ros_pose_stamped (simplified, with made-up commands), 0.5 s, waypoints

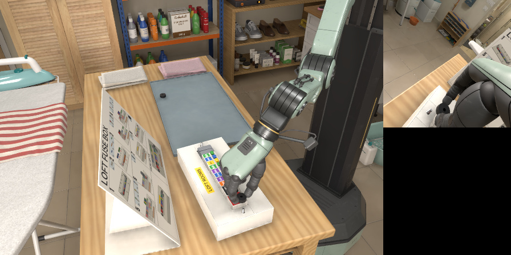R 784 236 112, 4 -2 -100, 99 -12 4, 9, tips 21 36 149, 21 75 150, 8 54 76, -13 52 67. Base. Camera 1196 627 735, -46 -66 -59, -80 60 -5
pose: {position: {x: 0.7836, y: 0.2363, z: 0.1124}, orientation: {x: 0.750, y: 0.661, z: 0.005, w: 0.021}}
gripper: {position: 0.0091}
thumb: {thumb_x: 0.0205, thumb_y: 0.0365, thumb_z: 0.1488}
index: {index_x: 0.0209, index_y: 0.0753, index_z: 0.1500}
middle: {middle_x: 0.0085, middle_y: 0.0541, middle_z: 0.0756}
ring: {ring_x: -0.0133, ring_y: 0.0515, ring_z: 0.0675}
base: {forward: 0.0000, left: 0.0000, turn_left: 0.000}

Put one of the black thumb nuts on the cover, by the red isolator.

pose: {position: {x: 0.7883, y: 0.2497, z: 0.1132}, orientation: {x: 0.741, y: 0.671, z: 0.010, w: 0.020}}
gripper: {position: 0.0000}
thumb: {thumb_x: 0.0222, thumb_y: 0.0494, thumb_z: 0.1456}
index: {index_x: 0.0227, index_y: 0.0633, index_z: 0.1465}
middle: {middle_x: 0.0085, middle_y: 0.0541, middle_z: 0.0755}
ring: {ring_x: -0.0133, ring_y: 0.0517, ring_z: 0.0675}
base: {forward: 0.0000, left: 0.0001, turn_left: 0.000}
